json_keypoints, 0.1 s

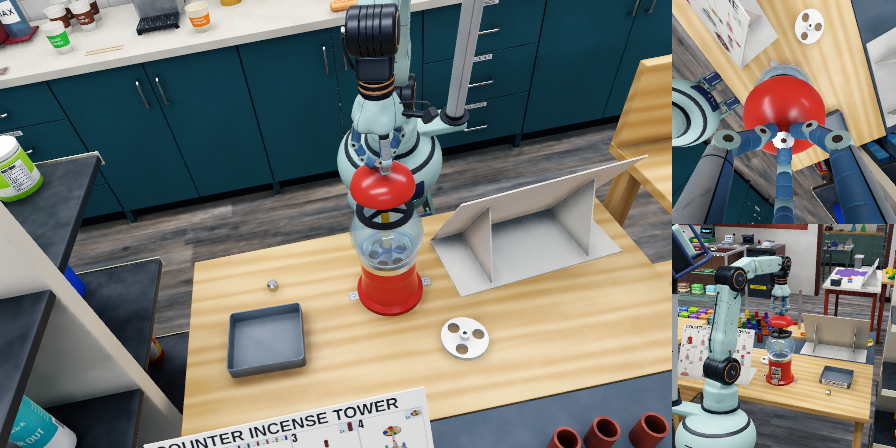R 395 -125 392, -1 0 -100, 50 -87 0, 16, tips 0 -16 146, 14 7 146, -15 9 146. Base. Camera 1082 -255 939, -71 3 -70, 16 98 -12
{"arm": {"points": [396.1, -125.0, 512.2, 385.9, -109.2, 392.3, 404.0, -140.8, 392.1], "thumb": [0.0, -15.8, 146.2], "index": [13.9, 7.4, 145.9], "middle": [-14.5, 8.9, 145.9]}, "base": [0.0, 0.0, 0.000]}

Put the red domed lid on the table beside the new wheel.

{"arm": {"points": [400.5, -117.2, 536.2, 394.0, -107.9, 416.2, 404.7, -126.6, 416.1], "thumb": [0.0, 5.4, 134.2], "index": [-10.9, -6.7, 128.7], "middle": [10.6, -6.2, 128.6]}, "base": [0.0, -0.1, 0.000]}
